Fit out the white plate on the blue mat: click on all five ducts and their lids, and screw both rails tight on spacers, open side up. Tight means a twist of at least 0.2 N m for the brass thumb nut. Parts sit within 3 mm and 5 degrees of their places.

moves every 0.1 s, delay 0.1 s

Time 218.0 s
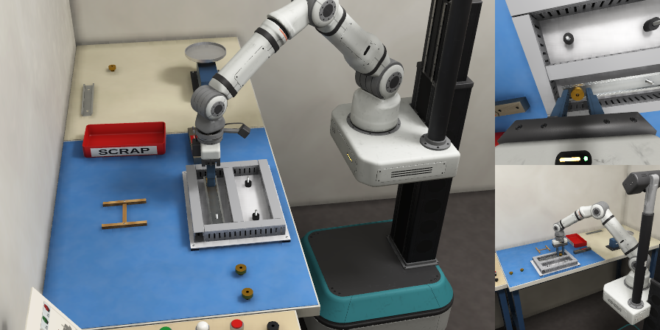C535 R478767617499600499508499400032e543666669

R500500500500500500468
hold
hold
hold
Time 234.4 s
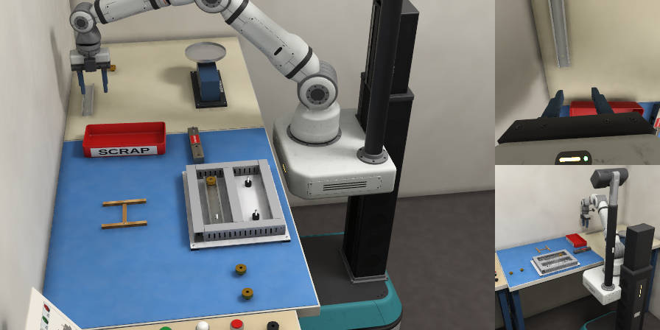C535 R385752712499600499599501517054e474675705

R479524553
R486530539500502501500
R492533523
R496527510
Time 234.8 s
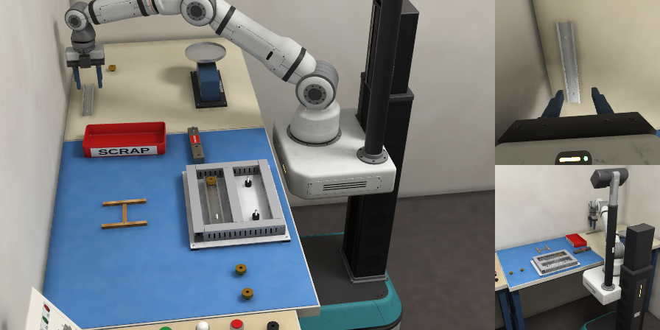C535 R378761730499600499599501515054e468686713

R498519503501500500500
R500510500
hold
hold
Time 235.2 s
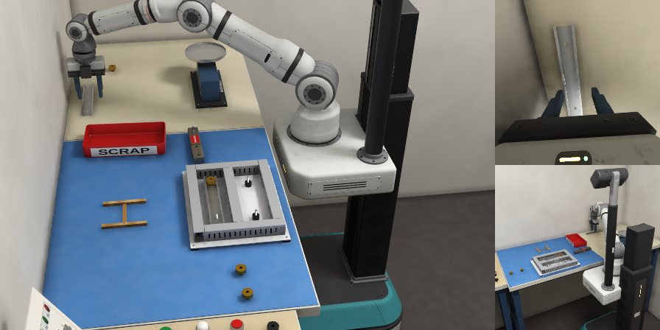C535 R376770733499600500599501514054e465690715

hold
hold
R495500509
R491501516500499500500
R493506514
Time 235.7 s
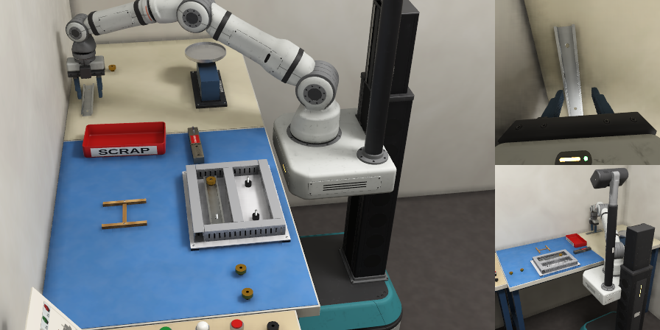C535 R375770735499600500599501514054e464694717

R498508504
R500507499
R500507500
R500506500
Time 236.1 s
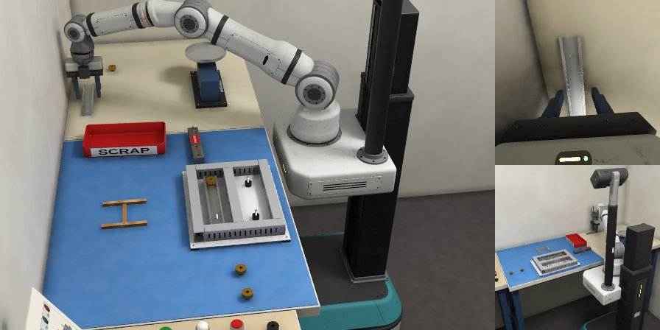C535 R374773737499600500599501515054e463696717

R501504500
hold
R500500500
R500500500500500500460
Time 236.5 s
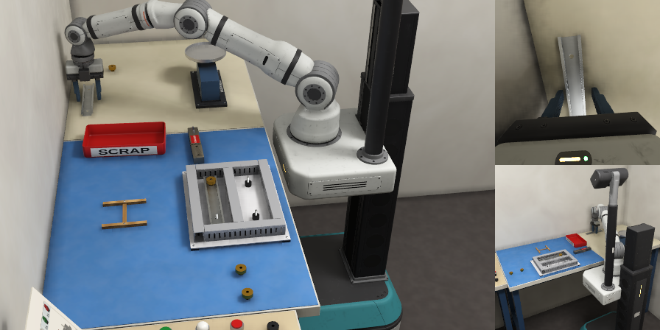C535 R374775738499600500599501515054e463696717

R500500500500500500460
R500500500500500500460
hold
R500499500500500500460
R501499500500500500465
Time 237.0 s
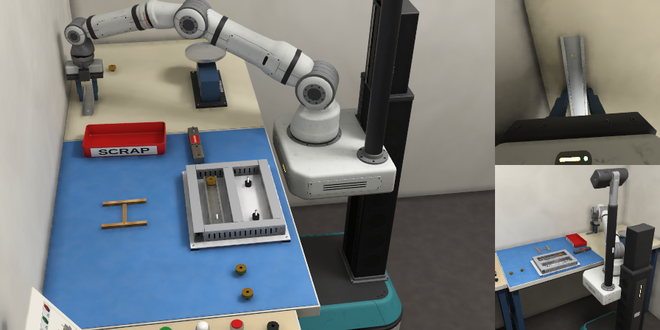C535 R374775738499600500599501515035e463697717

hold
hold
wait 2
R500483500
R501466499
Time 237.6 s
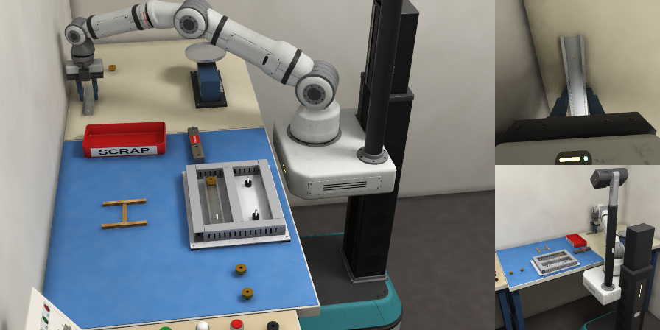C535 R374775738499600500599501515034e463696717

R507459493
R515464484
R528470471
R539476459
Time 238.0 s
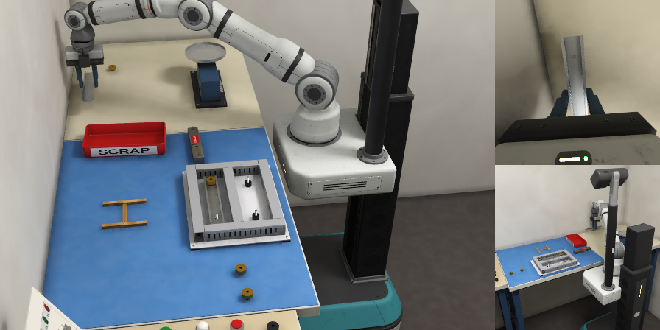C535 R378759733499600500599501515034e470682713

R546481453
R547486452
R547489452
R547491451
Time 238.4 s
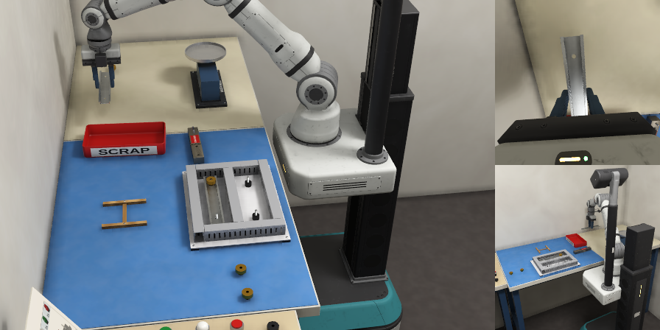C535 R395752716499600500599501515034e484665705

R547492451
R547493451
R547494451
R547496451
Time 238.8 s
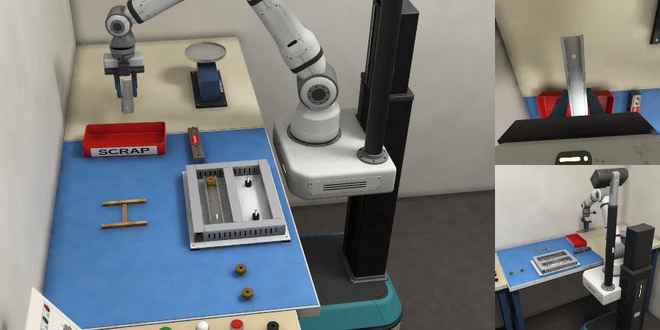C535 R416749695499600500599501515034e501652696

R547497451
R547497451
R546498450
R546499450
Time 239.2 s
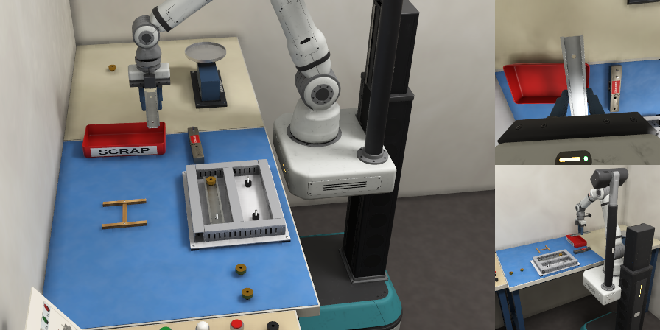C535 R439747672499600500599501515034e520643688

R546499450499501500500
R547500451
R547501451
R546502450
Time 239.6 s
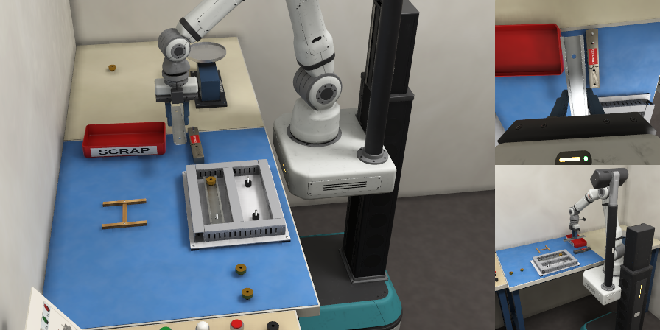C535 R457747653499600500599501514034e530641686

R546503449
R546505450
R546507450
R546508450
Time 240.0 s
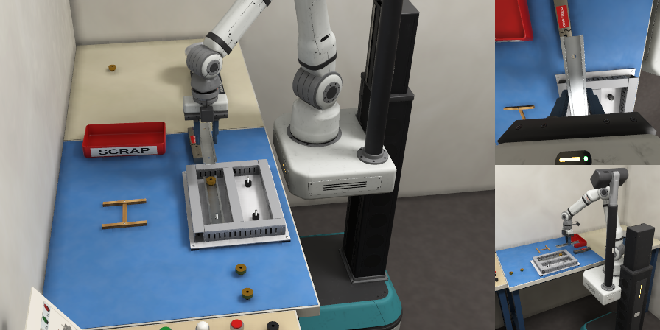C535 R479749630499600500599501514034e537640682

R546511450
R544515451
R537520458
R528523468
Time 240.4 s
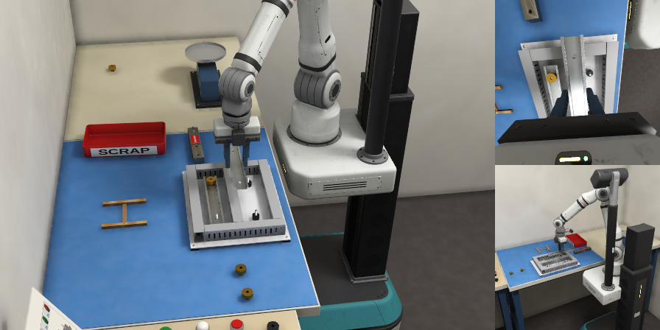C535 R497754612499600500599501514034e538641676

R515521482
R504516493
R500510499
R499505499
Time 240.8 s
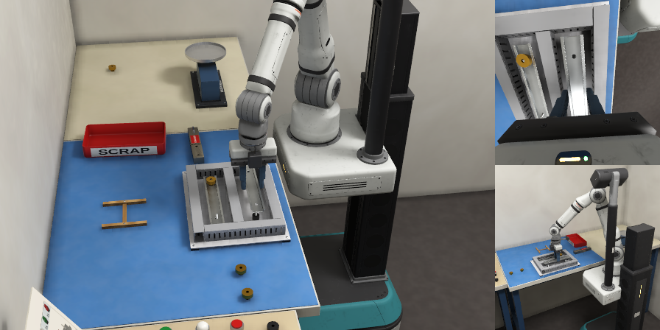C535 R505762604500600499599501514034e537643667

R500502499
hold
R500500500
hold
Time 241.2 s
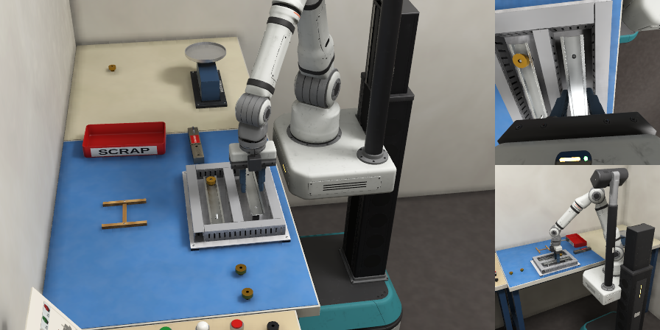C535 R505764604500600499599500514034e536644666

hold
hold
R500500500
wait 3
R500500500
R500502500
R500504500
R500505500
R500505500
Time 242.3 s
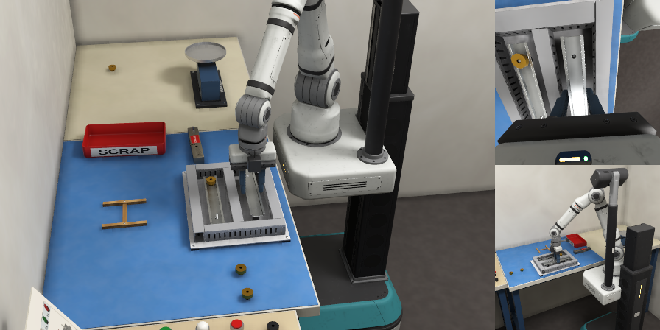C535 R505765604500600499599500514034e536644665

R500505500
R500505500
R500505500
R500505500
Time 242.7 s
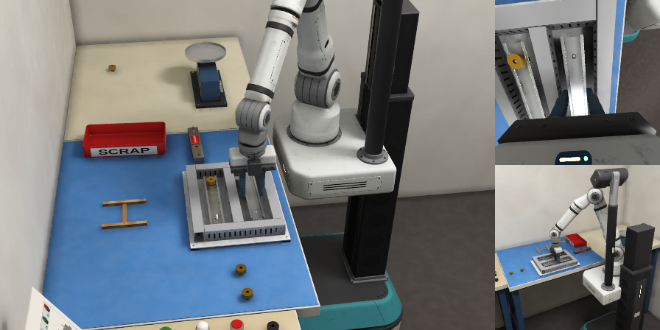C535 R505768604500600499599500514034e535645663

R500505500
R500504500
hold
hold
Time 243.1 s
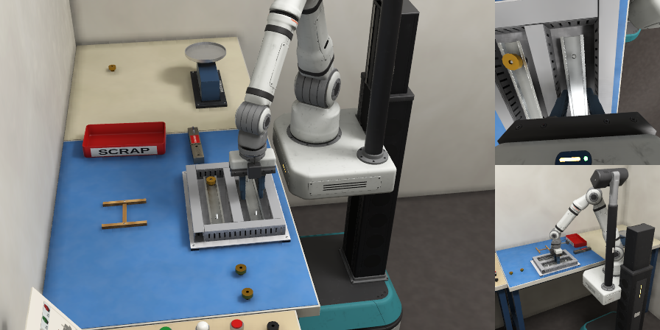C535 R504770604500600499599500514034e534645662

R500500500500500500510
R500500500500500500507
hold
hold
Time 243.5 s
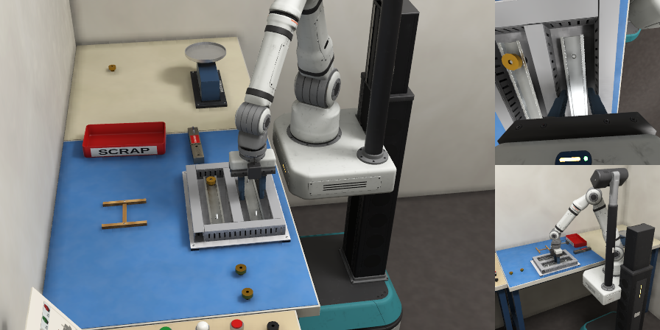C535 R504770604500600499599500514044e534645662

hold
hold
R500484500
R500469499500498500500
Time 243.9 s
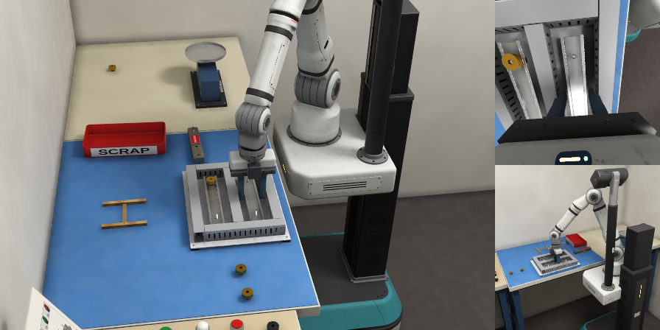C535 R504769604500600499599500514041e534645662

R500466492500489500500
R498472483500478500500
R497481474500469500500
R497488470500465500500
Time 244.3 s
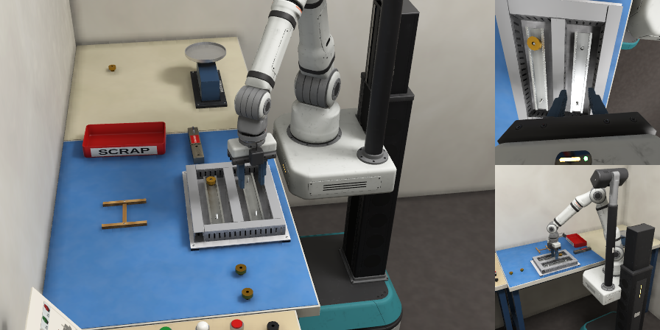C535 R504755597500600499591501542041e537643666

R497494469501463500500
R496496470500462500500
R497497471500463499500
R497498473500463499500
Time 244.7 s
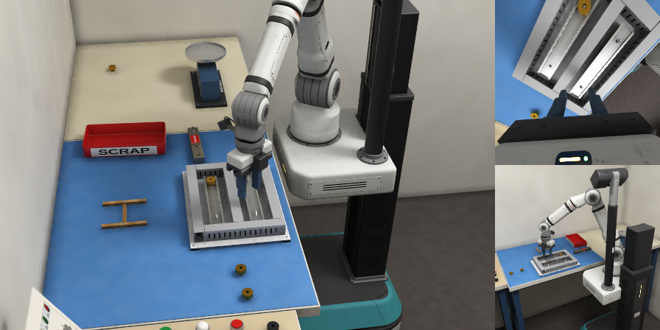C535 R503753586500600499561501579041e535646660

R497500473500463500500
R497500474499462500500
R498501474499462500500
R498502474500463500500
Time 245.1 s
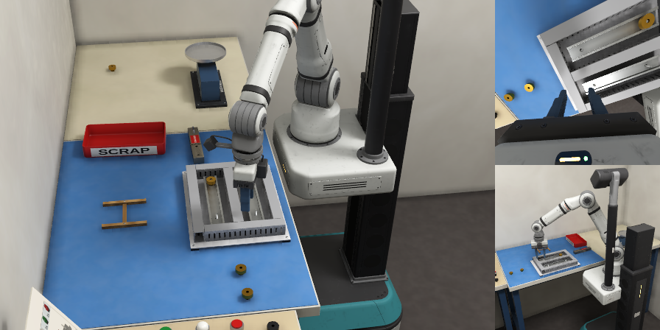C535 R502753574500600499510501600041e533650651

R497502474500463500500
R497502474500463500500
R497503474500463500500
R497504474500462500500
